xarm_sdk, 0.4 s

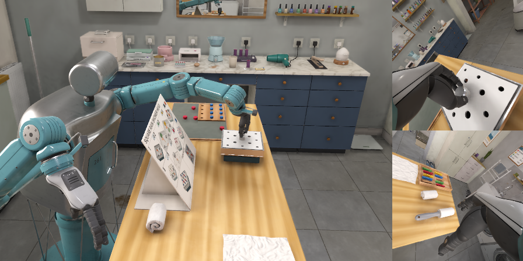R 466 -553 1072, 0 0 -100, 87 -50 0, 96, tips 15 -12 123, 21 106 124, 4 106 125. L 695 275 937, 0 0 -100, -16 -99 0, 24, tips 15 -25 124, 21 -64 125, 4 -64 125. Base. Camera 836 -1047 1588, -23 87 -44, 97 26 1
right.set_servo_cartesian([465.9, -552.6, 1072.0, 180.0, 0.1, 59.9])
right.set_gripper_position(850)
right.move_thumb(15.0, -12.0, 123.1)
right.move_index(21.2, 105.6, 124.3)
right.move_middle(4.0, 106.3, 125.3)
left.set_servo_cartesian([694.8, 274.6, 937.3, -180.0, -0.1, -9.4])
left.set_gripper_position(210)
left.move_thumb(15.1, -25.3, 124.2)
left.move_index(21.5, -64.1, 125.4)
left.move_middle(3.8, -63.8, 125.3)
base.move(0.0, 0.0, 0.0)

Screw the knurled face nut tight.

right.set_servo_cartesian([465.5, -552.6, 1072.2, 180.0, 0.0, 59.9])
left.set_servo_cartesian([694.9, 274.7, 937.3, -180.1, -0.2, -29.4])
left.set_gripper_position(71)
left.move_thumb(16.9, -48.0, 117.2)
left.move_index(20.4, -47.2, 119.4)
left.move_middle(4.7, -54.8, 121.4)
